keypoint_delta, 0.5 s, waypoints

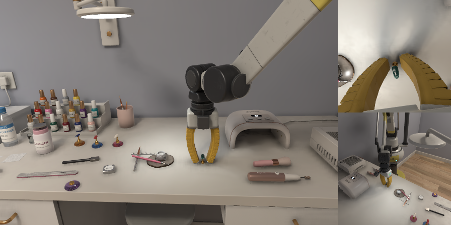R 87 374 622, 1 100 0, 100 0 -8, 22. Camera 379, -1 32 95, 100 5 0

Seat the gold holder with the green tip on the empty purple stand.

R501499501516500499484500501
